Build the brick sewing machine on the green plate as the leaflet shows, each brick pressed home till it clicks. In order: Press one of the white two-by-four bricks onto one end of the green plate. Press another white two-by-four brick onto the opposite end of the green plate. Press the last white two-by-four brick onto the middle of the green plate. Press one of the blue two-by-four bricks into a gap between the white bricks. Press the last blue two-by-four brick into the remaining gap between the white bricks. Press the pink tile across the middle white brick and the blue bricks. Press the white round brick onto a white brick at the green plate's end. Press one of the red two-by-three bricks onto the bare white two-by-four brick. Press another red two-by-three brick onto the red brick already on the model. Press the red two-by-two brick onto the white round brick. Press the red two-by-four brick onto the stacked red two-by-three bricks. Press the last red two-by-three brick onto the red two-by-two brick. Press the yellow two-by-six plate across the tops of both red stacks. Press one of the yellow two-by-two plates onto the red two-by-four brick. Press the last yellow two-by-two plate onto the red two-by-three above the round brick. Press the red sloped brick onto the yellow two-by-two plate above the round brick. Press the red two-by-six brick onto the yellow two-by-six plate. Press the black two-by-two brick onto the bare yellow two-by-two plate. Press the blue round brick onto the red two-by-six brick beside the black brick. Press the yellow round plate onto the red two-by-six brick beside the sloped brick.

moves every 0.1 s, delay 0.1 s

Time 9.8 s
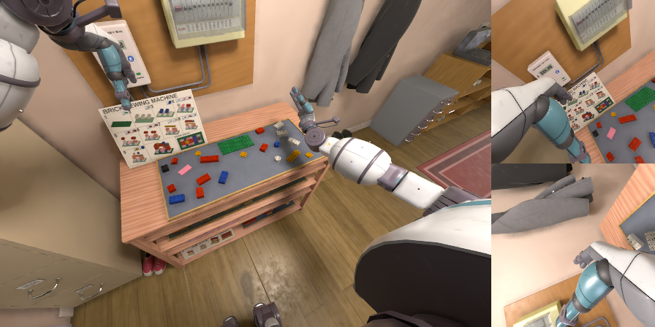C551 R565607440471430565527559576119t521486652i530630654m506630655e633614294 L418567364500600499532499405119t522514652i530370654m506370654e355570270

R537503507495525538500e473522509
R528507503493524537500e471520512
R519514499490522536500e471518514
R510518496488520534500e471514514
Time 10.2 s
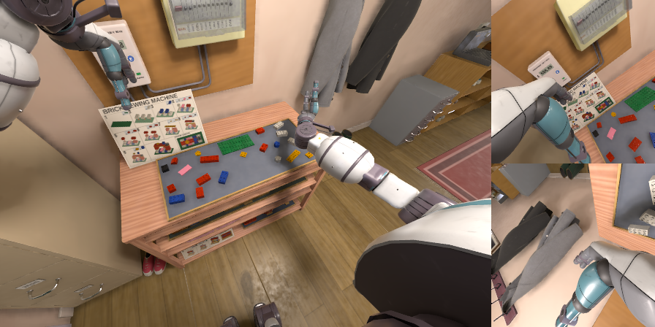C552 R582612442532438571514578562119t521486652i530630654m506630654e622622298 L418567364500600499532499405119t522514652i530370654m506370654e355570270

R504525494487517532500e473512514
R500528494486515531500e476509513
R498532494485513531500e480506512
R497530495486511530500e485502511
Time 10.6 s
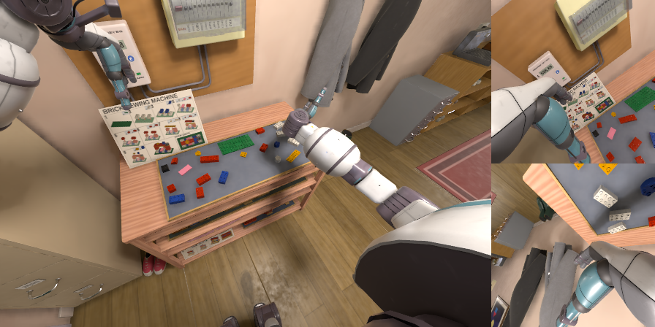C551 R584624439565470570491588546119t521486652i530630654m506630654e613626303 L418567364500600499532499405119t522514652i530370654m506370654e355570270

R498531496488510529500e490500509
R499531496489509528500e495498508
R500528497490509528500e498496507
R500525498491509528500e501494506
